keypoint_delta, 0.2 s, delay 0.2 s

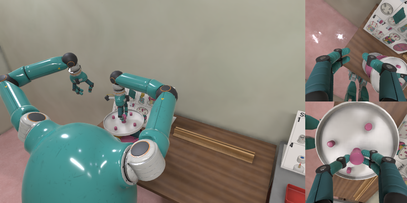R -183 755 1015, 2 100 -1, 9 1 100, 24, tips 0 -21 144, 12 20 145, -12 20 146. L -401 658 1137, 6 94 33, 99 -9 6, 29, tips 0 24 146, 12 -22 146, -12 -22 147. Base. Camera 1753, -2 55 84, 100 3 0

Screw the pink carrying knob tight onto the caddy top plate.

R500499500499500495501501505t500496500i500503500m500503501 L500500500504500501496500501t500500500i500500500m500500500 B500500500
